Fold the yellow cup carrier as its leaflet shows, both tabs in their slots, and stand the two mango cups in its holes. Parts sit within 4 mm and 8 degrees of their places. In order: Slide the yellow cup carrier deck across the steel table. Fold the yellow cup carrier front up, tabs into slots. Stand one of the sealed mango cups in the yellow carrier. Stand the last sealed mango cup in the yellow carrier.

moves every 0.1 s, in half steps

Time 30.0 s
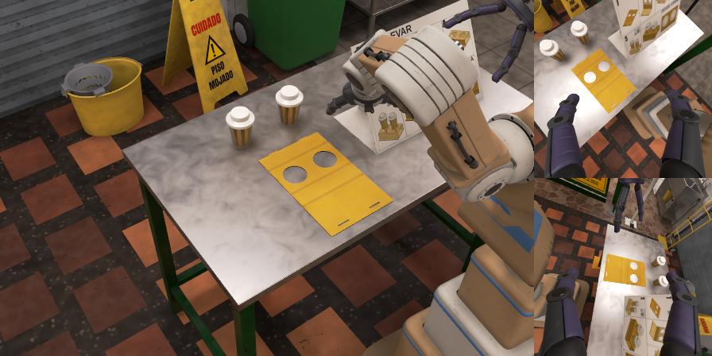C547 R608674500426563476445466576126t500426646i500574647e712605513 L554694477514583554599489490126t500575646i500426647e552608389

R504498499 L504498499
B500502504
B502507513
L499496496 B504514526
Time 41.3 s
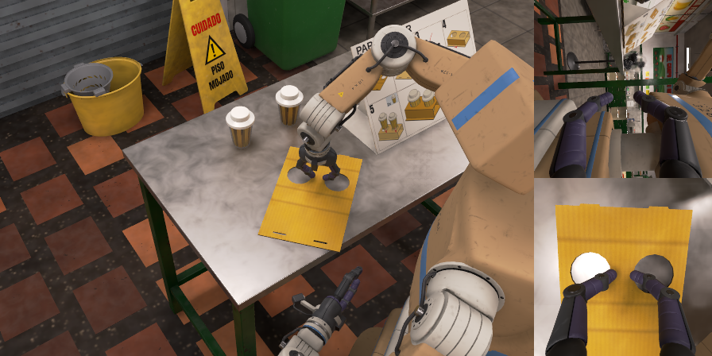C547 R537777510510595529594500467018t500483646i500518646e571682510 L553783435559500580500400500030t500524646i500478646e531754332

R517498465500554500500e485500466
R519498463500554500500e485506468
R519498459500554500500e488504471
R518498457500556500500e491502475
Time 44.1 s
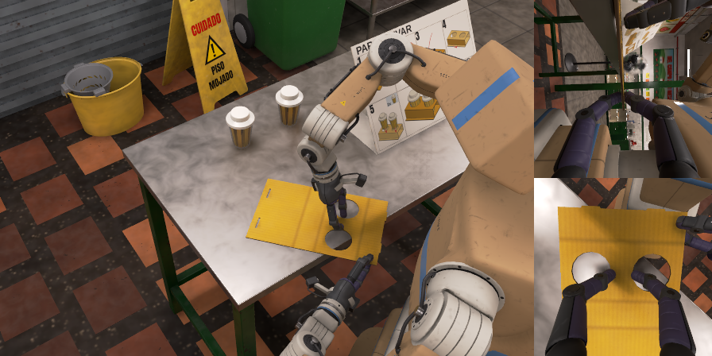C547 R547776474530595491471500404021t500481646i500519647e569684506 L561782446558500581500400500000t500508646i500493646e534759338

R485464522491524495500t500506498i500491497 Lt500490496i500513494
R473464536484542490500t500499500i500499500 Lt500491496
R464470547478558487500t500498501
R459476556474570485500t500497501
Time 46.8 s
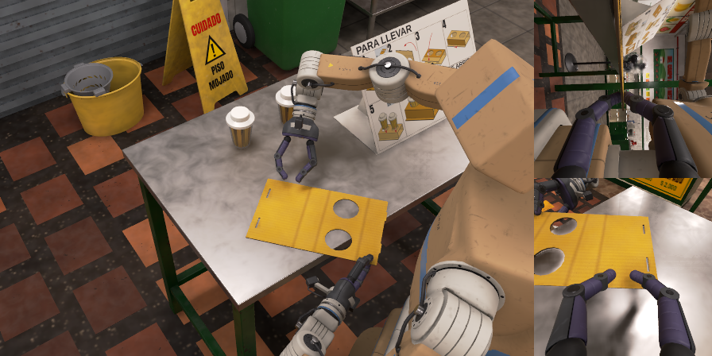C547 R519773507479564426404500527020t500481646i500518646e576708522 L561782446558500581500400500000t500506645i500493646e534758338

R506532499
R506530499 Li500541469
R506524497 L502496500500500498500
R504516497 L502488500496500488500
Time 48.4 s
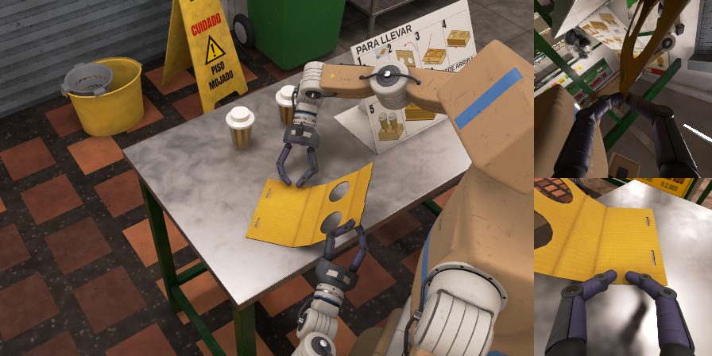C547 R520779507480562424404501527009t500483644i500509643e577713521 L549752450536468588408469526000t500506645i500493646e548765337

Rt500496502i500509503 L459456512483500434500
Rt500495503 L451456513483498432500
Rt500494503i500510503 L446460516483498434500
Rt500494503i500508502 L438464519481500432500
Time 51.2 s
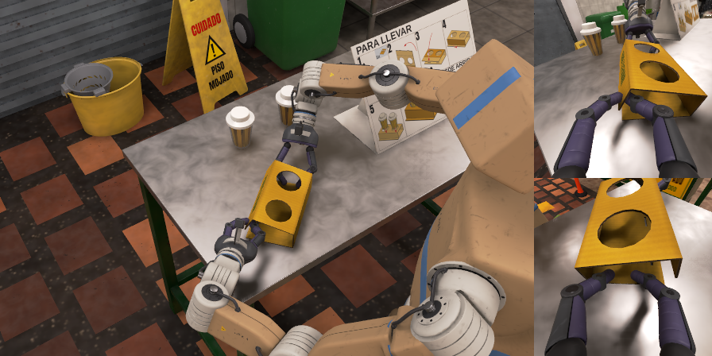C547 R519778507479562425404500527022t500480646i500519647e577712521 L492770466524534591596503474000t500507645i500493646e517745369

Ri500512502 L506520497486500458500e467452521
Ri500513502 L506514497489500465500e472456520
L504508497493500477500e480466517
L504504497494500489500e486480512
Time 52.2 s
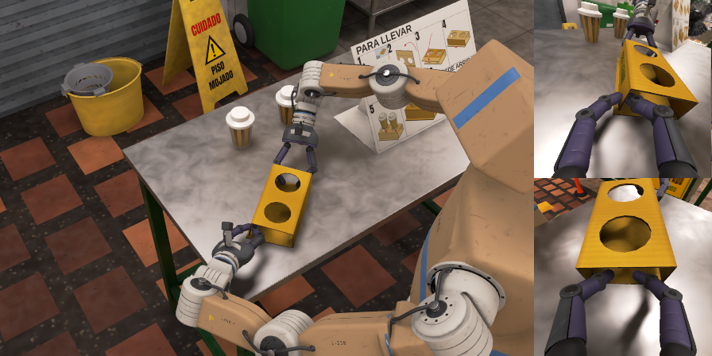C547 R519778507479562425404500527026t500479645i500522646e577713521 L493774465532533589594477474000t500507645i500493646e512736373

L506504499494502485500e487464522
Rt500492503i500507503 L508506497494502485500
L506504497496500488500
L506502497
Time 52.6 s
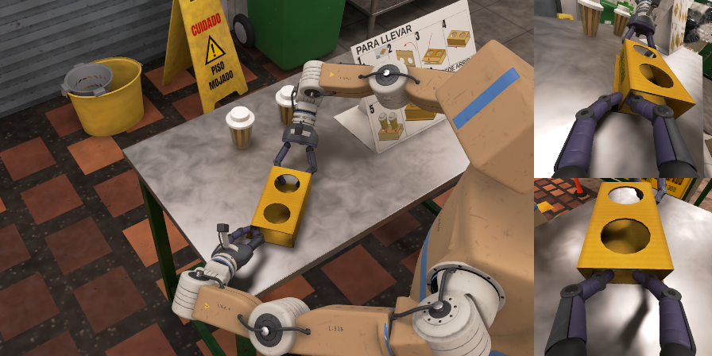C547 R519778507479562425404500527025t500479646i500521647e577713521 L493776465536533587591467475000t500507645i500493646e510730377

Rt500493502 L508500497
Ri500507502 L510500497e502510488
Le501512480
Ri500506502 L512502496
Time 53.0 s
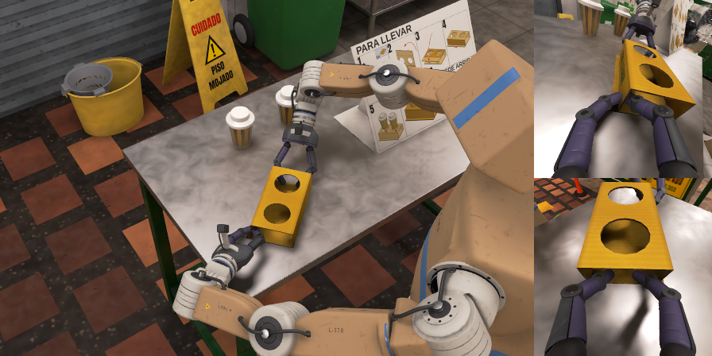C547 R519778507479562425404500527025t500479646i500521647e577712521 L493776465536532588591467475000t500507645i500493646e510732375

L512502496
Rt500494502 L512502496
L510504497
Ri500505502 L506506497
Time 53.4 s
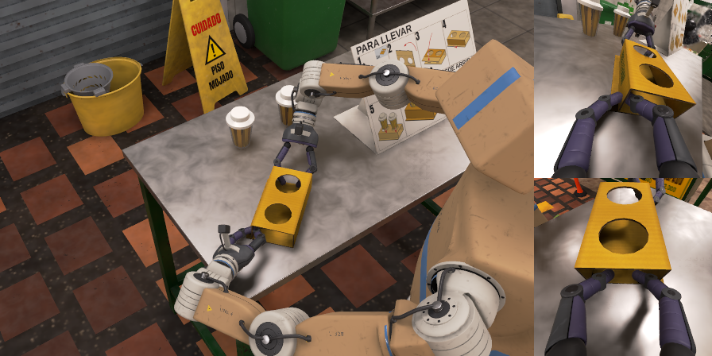C547 R519778507479562425404500527025t500479646i500521647e577713521 L494776465536532588591467475000t500507645i500493646e510733374

L504508497
L504510497
Rt500494501i500504501
L506510497
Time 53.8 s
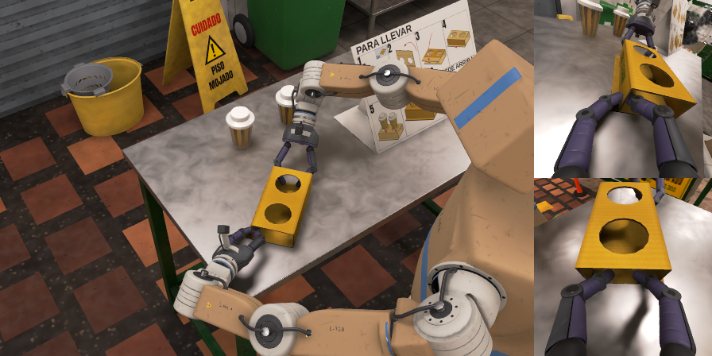C547 R519778507479562425404500527025t500480646i500522647e577713521 L494776465536531588591467474000t500507646i500494646e510731375

L506504497
L506498497
Rt500495502i500503502 L506494497
L504492497
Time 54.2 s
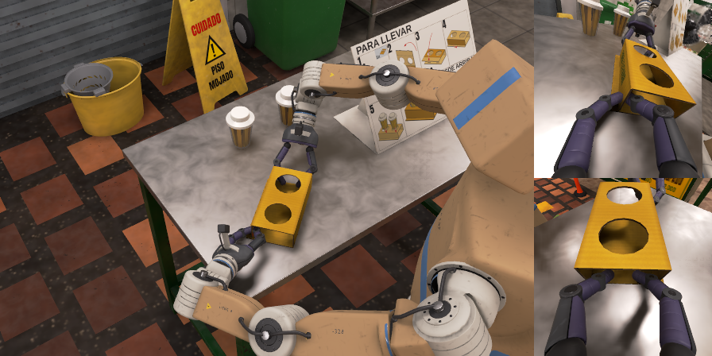C547 R518778507479562425404500527025t500479645i500521646e577713521 L494776465536533587591467475000t500507646i500494646e510732374

Ri500503502 L504492497
Rt500496502
L506494497
Ri500502502
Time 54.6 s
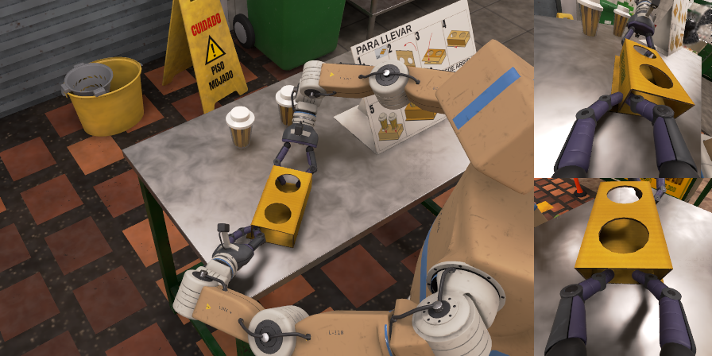C547 R519778507479562425404500527025t500479646i500521647e577713521 L494775465536533587591467475000t500507646i500494646e510732374

hold
Ri500502501
L502498498500500500500
Rt500497502i500502501 L502500500500500502500
Rt500497501 L502502500
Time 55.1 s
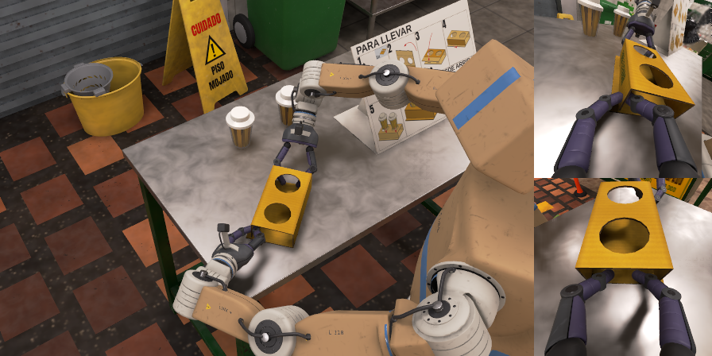C547 R519778507479562425404500527025t500479646i500521647e577713521 L493775465536533587591468475000t500507646i500494646e510732374

Ri500501501 L506502497
L508500497
L508500497
L510500497
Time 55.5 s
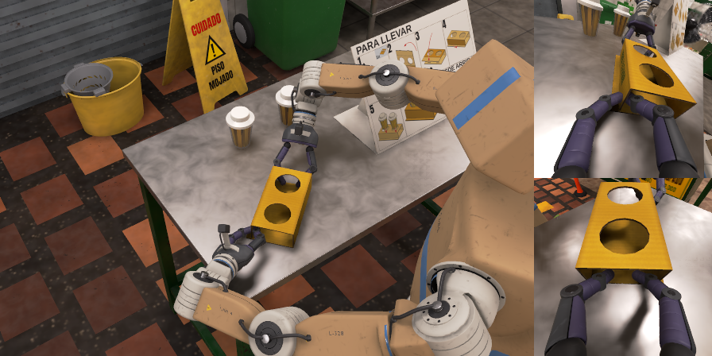C547 R519778507479562425404500527025t500479646i500521647e577713521 L494776465536533588591468475000t500507646i500494646e510733374

Ri500500501 L512500496
hold
L508500497
Rt500498501 L506500497
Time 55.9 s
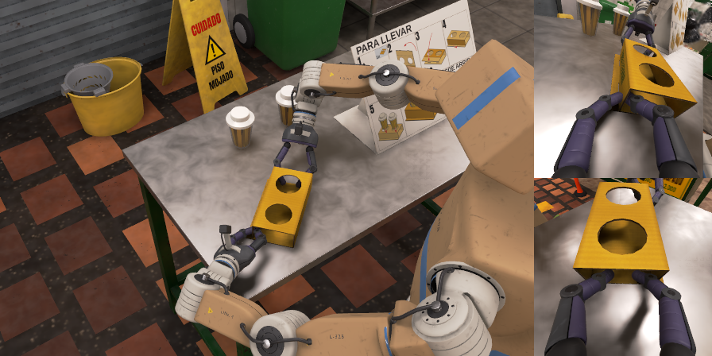C547 R518778507479562425404500527025t500479646i500521647e577713521 L494776465535533588591468475000t500507646i500494646e510734373

L504502497
L502506500
Ri500499500 L502508500t500470480i500540470
hold
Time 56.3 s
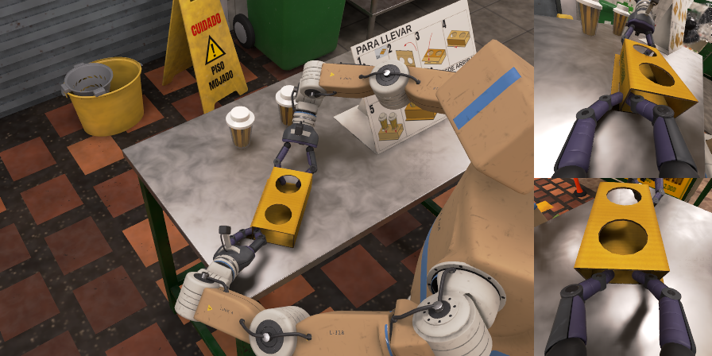C547 R519778507479562425404500527025t500479646i500521647e577713521 L494777465536532588591468474000t500507646i500494646e510733374

hold
L504500497
Ri500498500 L504494497
Rt500498502 L502490498
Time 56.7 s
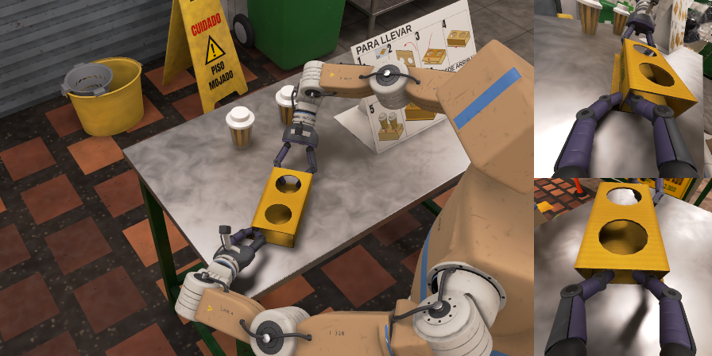C547 R519778507479562425404500527025t500479646i500521647e577713521 L494777465536533587591468475000t500507646i500494646e510733374

Ri500498500 L502486500
Ri500497500
hold
Rt500498501
Ri500496500
Lt500477486i500532480
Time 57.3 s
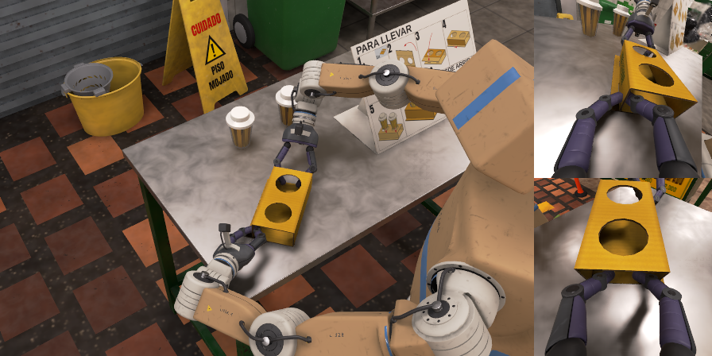C547 R519778507479562425404500527025t500480646i500521647e577712521 L494775465536533587591468475000t500507646i500494646e510733373

L504496497500500502500t500492496i500512495
Rt500498501i500496500 L504498497503500506500t500501500i500499500
L504500497503500510500t500503500i500497500
Ri500495499 L504500497504500514500t500504500i500495500
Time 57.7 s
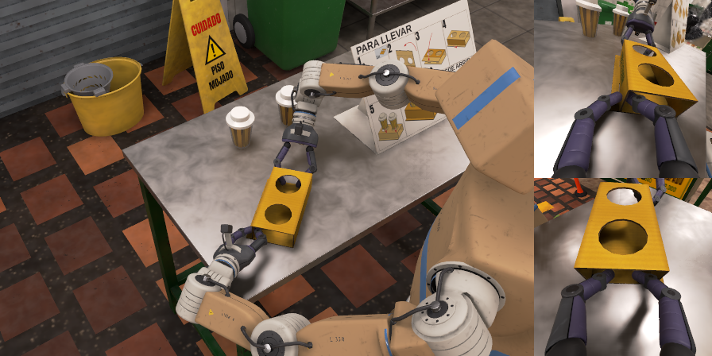C547 R519778507479562425404500527025t500479646i500521647e577712521 L494776465534533588593473474003t500510646i500491646e511735371

L504500499505500520500t500515499i500484499
L506500497507500521500t500515500i500485500
L505498491507500523500t500510500i500489500
Ri500495499 L500494486507500521500t500504500i500495500e505516463
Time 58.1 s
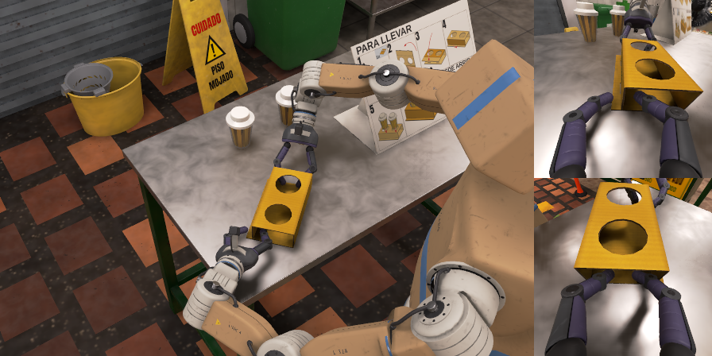C547 R519778507479562425404500527025t500479646i500521647e577712521 L494776464529535589596490473031t500524646i500477646e513741366

R508514497 L496488474505500520500t500513500i500486500e502510457
R508506497i500494499 L497482462504500516500t500514500i500485500
R508496501t500498500 L499474448503500510500
R509486509t500492500i500500499 L501464435503500508500
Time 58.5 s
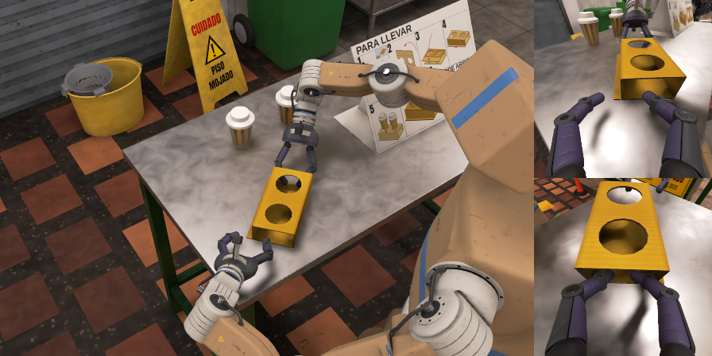C547 R519778508480563425404501527021t500479646i500517646e577712522 L493772455525535590596500474058t500538646i500464646e514743355

R511476523504498501500t500478499i500518500 L505454423
R510472531506496503500t500471499i500532500 L513448415
R505472534513490506500t500475499i500532500 L515448417502502500500
R497472535522482511500t500486500 L514454427
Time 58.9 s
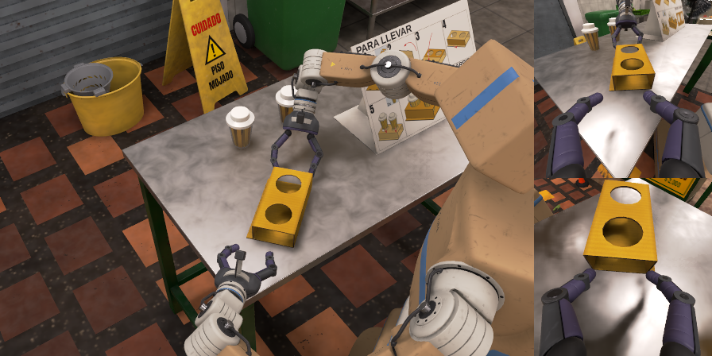C547 R520774514481566428403497523074t500451646i500542647e578708524 L494763440523535591597502474060t500538646i500462646e517743338

R488472532530476514500 L510464444
R483472525537472517500i500504500 L507476465
R479470523539470519500 L504486483
R479468523541470519500
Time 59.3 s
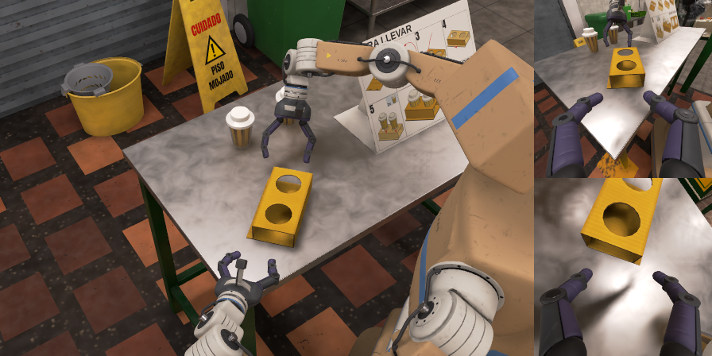C547 R515768522485582445402481497090t500446646i500553647e575699522 L495758431524535591596502474060t500538646i500462646e518741331

R479468523541470519500
R481470521539470519500
R481470523539470519500 L504498499
R481470523541470519500
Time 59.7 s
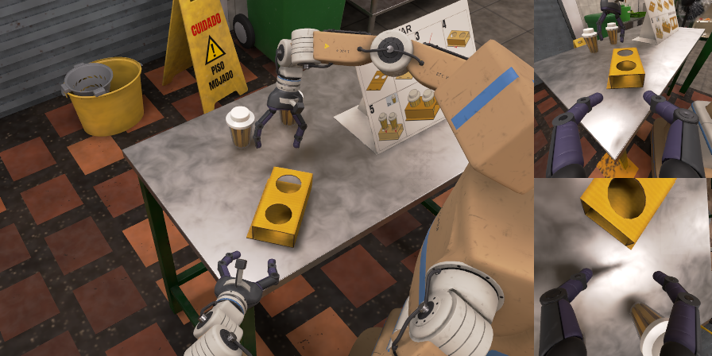C547 R509762527483593467409472469090t500446646i500553647e574690519 L495758431525534591596502473060t500538646i500462646e518741331

R481470523541470519500
R481470523541470519500
R481472523539470519500e503478494
R481472525539470519500e504486497
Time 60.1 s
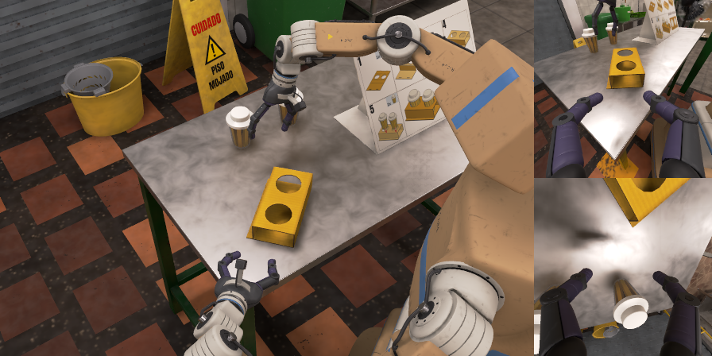C547 R504756533474596490424474441090t500446646i500553647e576681519 L495758431525534591596502473060t500538646i500462646e518741331

R481472525539470517500e509484507
R481472525541470519500e516478512
R483472523541470519500
R483472523539470519500
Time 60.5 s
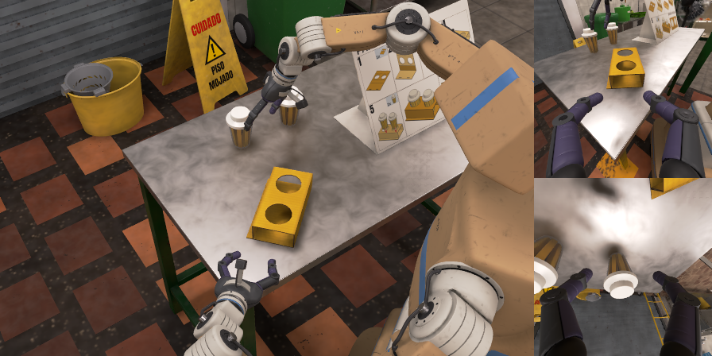C547 R499750539462592512443486419090t500446646i500553647e580676522 L496758431525534591596502473060t500538646i500462646e518742331

R483474523535474517500e515498518
R485478520530476516500e512500516
R490484517524482511500e512498511
R495488511515488508500
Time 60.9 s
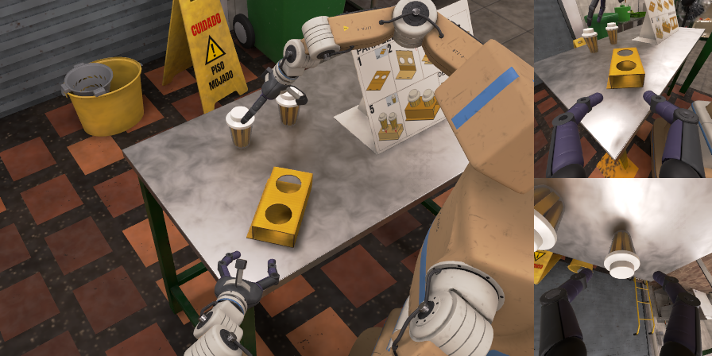C547 R495746543450584522457499410090t500446646i500553647e584674526 L495758431525534591596502473060t500538646i500462646e518741331

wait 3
R504498499500500500500
hold
R505500503 L504496499
hold
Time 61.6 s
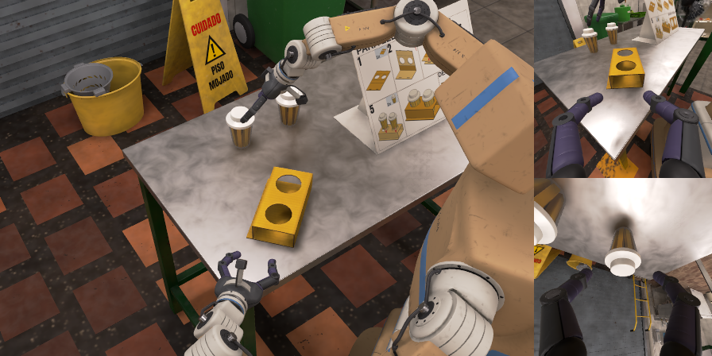C547 R495746544449583523459500409090t500446646i500553647e584674527 L496758431525534591596502473060t500538646i500462646e518741331

hold
L502496502
hold
R502498502
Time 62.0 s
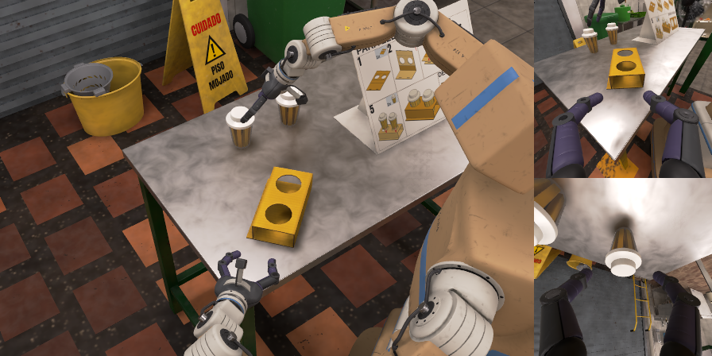C547 R495746544449583523459500409090t500446646i500553647e584674527 L496758431525534591596502473060t500538646i500462646e518741331

R498508502
R493520505t500504500i500496500
R483538510t500506500i500495500
R475550511t500504500i500497500
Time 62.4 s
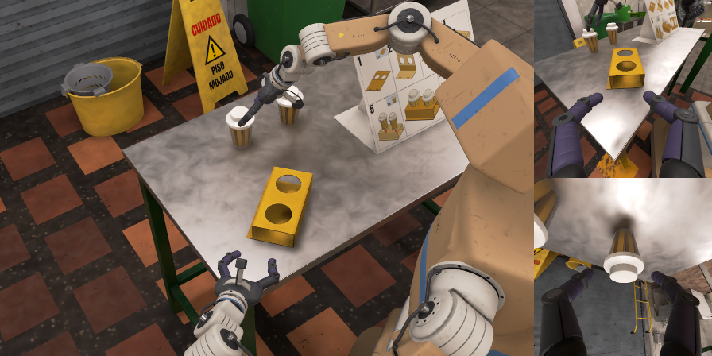C547 R491753546449583523459500409082t500450646i500550647e582678526 L496758431524535591596502473060t500538646i500462646e518741331

R473552512t500503500i500496500
R477544511t500499500i500499500
R485530508t500501500i500494500
R493516505t500499500i500501500
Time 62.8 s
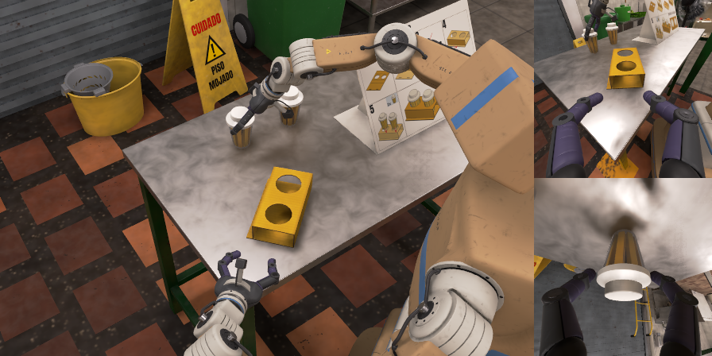C547 R486761548450583523459500409078t500451646i500546647e576688521 L495758431525534591596502473060t500538646i500462646e518741331

R500506502502500502500
hold
R504498499
Rt500505500i500495500
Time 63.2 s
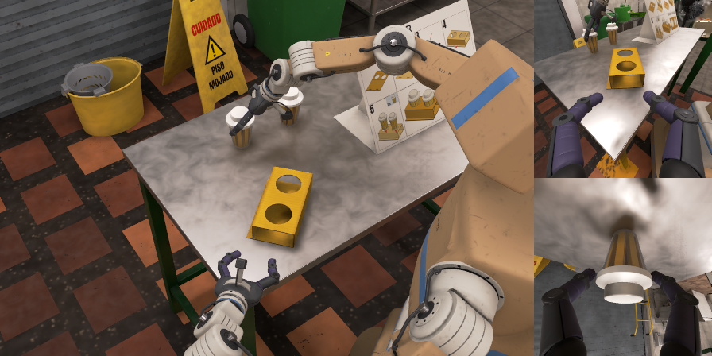C547 R486762548449583523459500409081t500451646i500549647e575689521 L496758431525534591596502473060t500538646i500462646e518741331

Rt500512500i500488500
Ri500488500
Rt500508500i500495500 L504496499
Rt500501500i500497500
Rt500505499i500490499
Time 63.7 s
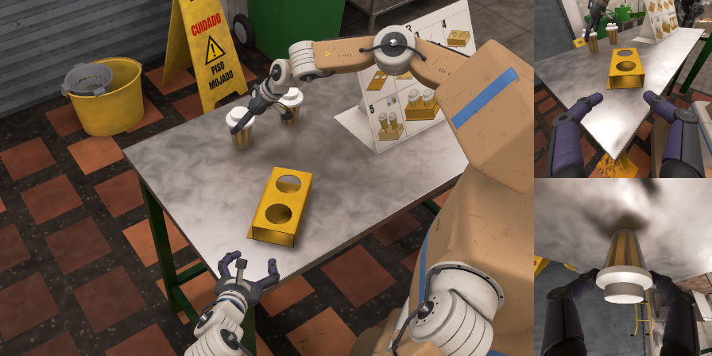C547 R486762548449583523459500409066t500459646i500542647e575689521 L496758431525534591596502473060t500538646i500462646e518741331

Rt500509499i500483498
Rt500511498i500482497
Rt500512498i500481497
hold
Ri500481497
Rt500511499
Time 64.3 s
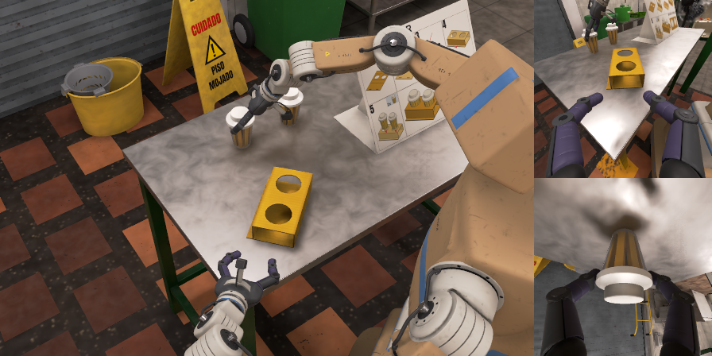C547 R486762548449583523459500409063t500460646i500540646e575689521 L496758431525534591596502473060t500538646i500462646e518741331

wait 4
R506496499
hold
hold
R506488499
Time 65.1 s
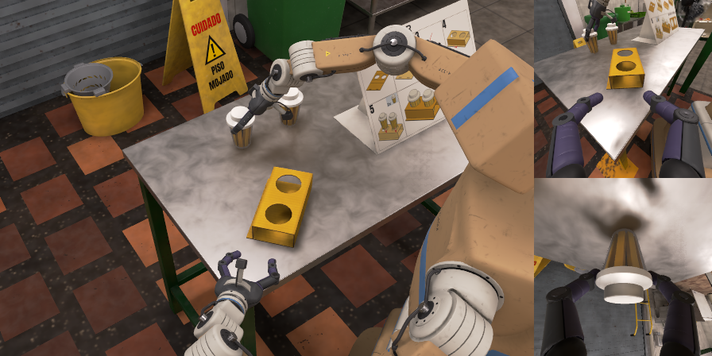C547 R486762548449583523459500409063t500460646i500540646e575689521 L496758431525534591596502473060t500538646i500462646e518741331

R505480495
R508468485500498500500
R514456472500494500500
R522446453498490500500
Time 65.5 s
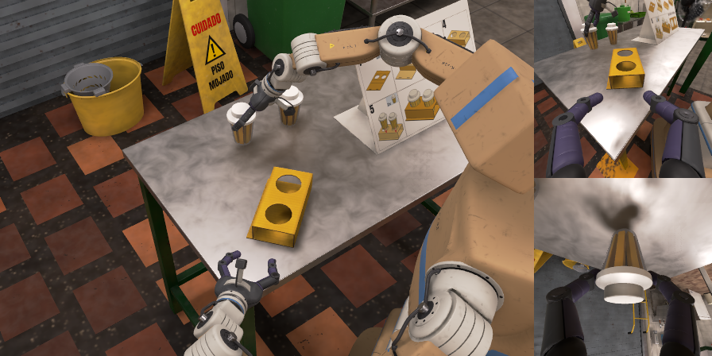C547 R487756545448583523461500408063t500460646i500540646e577684522 L496758431525534591596502473060t500538646i500462646e518741331

R525444436498488500500
R530450421500484500500
R532458411500482500500
R535470402500482498500
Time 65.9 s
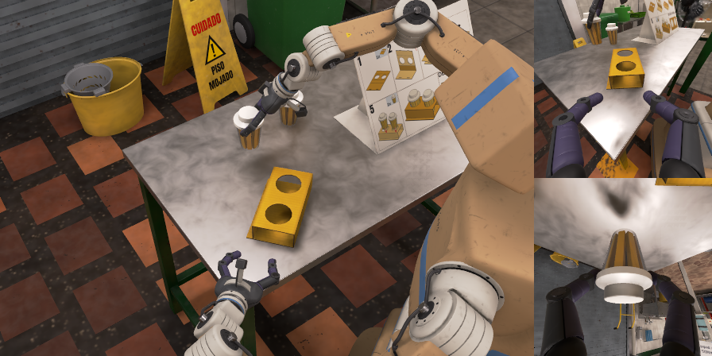C547 R493745526445582516472500404063t500460646i500540646e583674525 L496758431525534591596502473060t500538646i500462646e518741331

R536482396498480498500
R536492392498478498500
R539496390498478498500
R538498392500480498500
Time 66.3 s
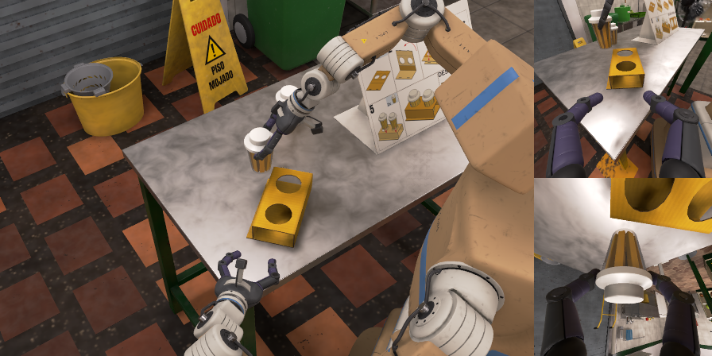C547 R501744504444583508487500401063t500460646i500540646e585669525 L496758431525534591596502473060t500538646i500462646e518741331

R536498396500480500500
R535498400498480500500
R532498409498482498500
R529498419500484498500
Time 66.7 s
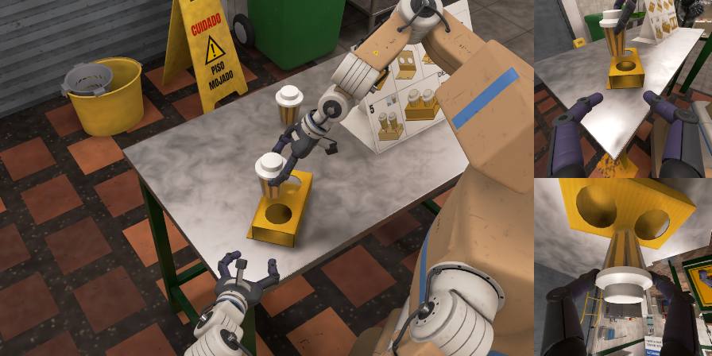C547 R507744483444583500500500400063t500460646i500540646e583667520 L496758431525534591596502473060t500538646i500462646e518741331

R526498428500484500500e486490472
R519496447498488500500
R513496466
R510498484
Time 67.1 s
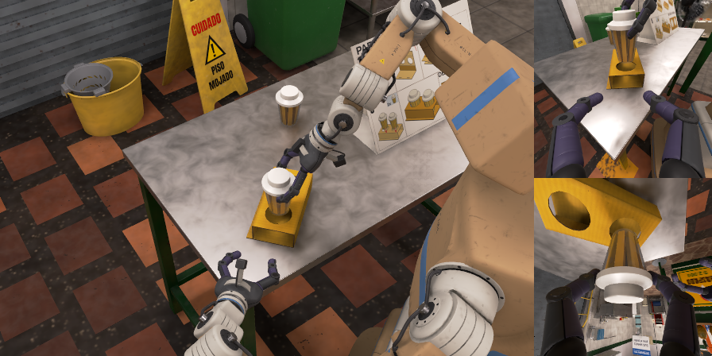C547 R510744473444583496507500400063t500460646i500540646e580665516 L496758431525534591596502473060t500538646i500462646e518741331

R506498497500498500500
hold
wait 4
R502496502
hold
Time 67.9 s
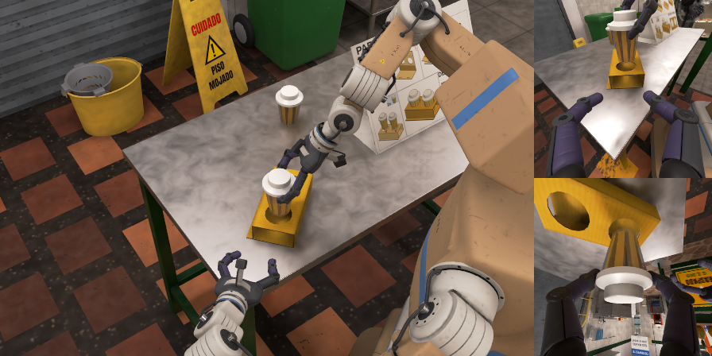C547 R510744473444583496508500400063t500460646i500540646e580665515 L496758431525534591596502473060t500538646i500462646e518741331

hold
hold
R500504502
R500512502498500500500
R501522504
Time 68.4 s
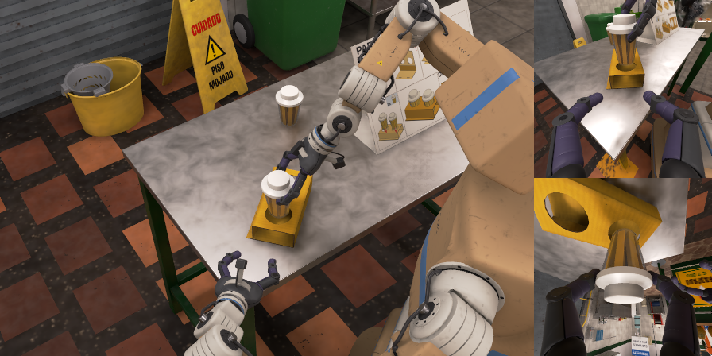C547 R510746473444583495508499400063t500460646i500540646e580667516 L496758431525534591596502473060t500538646i500462646e518741331

R501528504
R500536502498500502500
R502540500
R504538501
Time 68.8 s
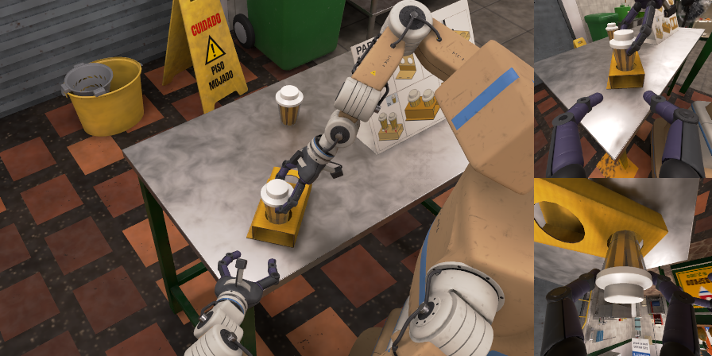C547 R509755473444582495508499400063t500460646i500540646e578672517 L496758431525534591596502473060t500538646i500462646e518741331

R504534499
R502526502
R504520501
R504512501
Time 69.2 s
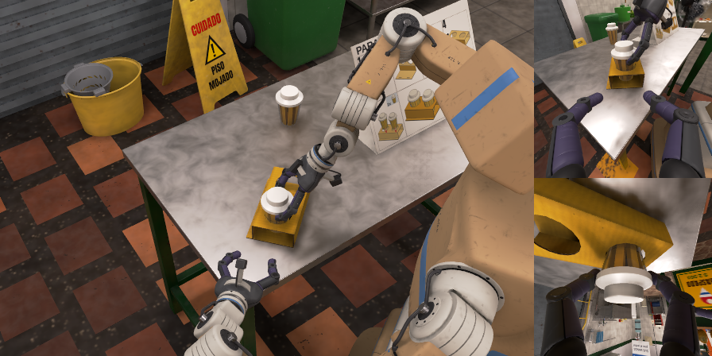C547 R510761473444582495508499400063t500460646i500540646e576677517 L496758431525534591596502473060t500538646i500462646e518741331

R504506499
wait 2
Rt500508499i500486498
Rt500503500i500495500
Rt500499500i500501500
Rt500497500i500503500
Rt500495500i500505500
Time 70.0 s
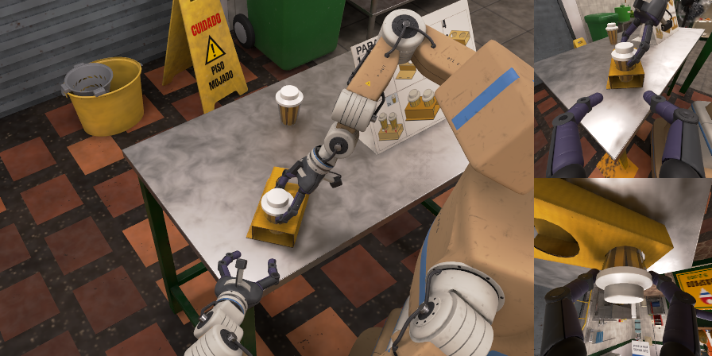C547 R510761473443582495508499400068t500458646i500543647e576678517 L496758431525534591596502473060t500538646i500462646e518741331

Rt500488500i500511500
Rt500490500
Rt500494500i500506500
Rt500499500i500501500
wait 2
